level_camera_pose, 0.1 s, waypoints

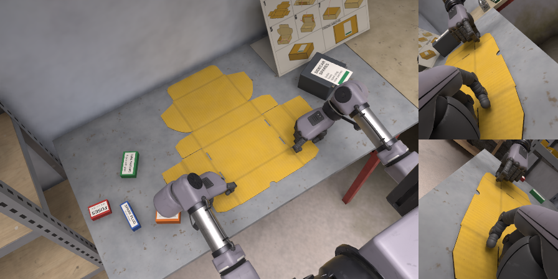R 224 1024 555, -12 99 -5, -91 -13 -39, 29, tips 14 15 110, 23 74 109, 5 44 74, -11 40 66, -27 38 60. L -53 1024 388, 10 99 8, -77 13 -62, 30, tips 14 -14 110, 23 -74 110, 5 -44 74, -11 -40 66, -27 -38 60. Base. Camera 1028, -7 86 50, 100 8 0
R556756389488599495409487461029t500500500i500500500m500500500r500500500l500500500 L487756347510599508423513438030t500500500i500500500m500500500r500500500l500500500 B500500500

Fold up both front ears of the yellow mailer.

R553747387487599494409486461015t502508498 L490747349511599509423514437015t502491498 B500501500
